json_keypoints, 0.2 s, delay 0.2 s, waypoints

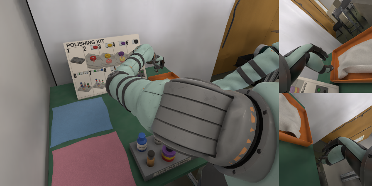R 556 8 59, 31 -17 -94, 93 -17 34, 18, tips 13 24 104, 18 55 105, 3 54 105. L 707 270 117, 30 -11 -95, -79 53 -31, 28, tips 13 -19 104, 18 -60 105, 3 -60 105. Base. Camera -117 299 532, 81 8 -58, 10 -99 0
{"right": {"points": [519.1, 27.8, 171.0, 538.6, 11.0, 52.3, 573.6, 4.5, 65.0], "thumb": [13.0, 24.1, 104.3], "index": [17.6, 55.1, 105.1], "middle": [3.1, 53.9, 105.1]}, "left": {"points": [671.9, 283.0, 231.0, 688.3, 282.9, 109.8, 726.3, 257.6, 124.4], "thumb": [13.0, -19.2, 104.2], "index": [17.6, -59.9, 105.0], "middle": [3.4, -59.5, 105.4]}, "base": [0.0, 0.0, 0.000]}

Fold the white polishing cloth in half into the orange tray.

{"right": {"points": [549.4, 79.1, 189.6, 551.7, 85.5, 69.4, 570.4, 78.4, 71.1], "thumb": [13.2, 32.3, 104.4], "index": [17.6, 45.2, 105.2], "middle": [3.1, 42.6, 105.3]}, "left": {"points": [672.2, 283.1, 231.2, 688.5, 283.1, 109.9, 726.7, 257.7, 124.6], "thumb": [13.0, -19.3, 104.2], "index": [17.3, -60.5, 105.0], "middle": [3.3, -59.5, 105.4]}, "base": [0.0, 0.1, 0.000]}
